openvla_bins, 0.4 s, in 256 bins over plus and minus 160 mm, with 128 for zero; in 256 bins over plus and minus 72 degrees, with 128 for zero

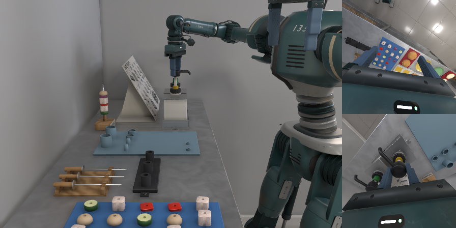R 20 -180 1484, 1 96 28, -47 25 -85, 36. L 234 -142 671, 0 96 27, 28 26 -92, 110. Base. Camera 1341, 0 -96 -27

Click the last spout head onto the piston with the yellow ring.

128 132 129 128 127 128 66 128 128 128 128 128 128 255 128 128 128
